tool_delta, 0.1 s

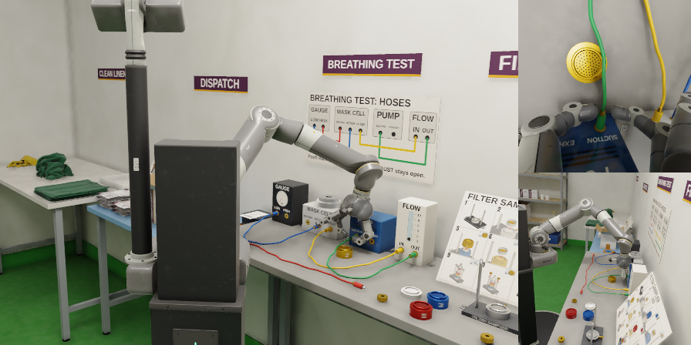R 336 576 1702, -14 97 20, -72 -24 66, 20, tips 0 -23 158, 30 123 158, 0 21 160, -30 125 157. Base. Camera 616, 0 19 98, 100 -1 0

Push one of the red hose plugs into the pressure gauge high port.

R503502492t500500500i500502499m500500501r500500500 B500500500
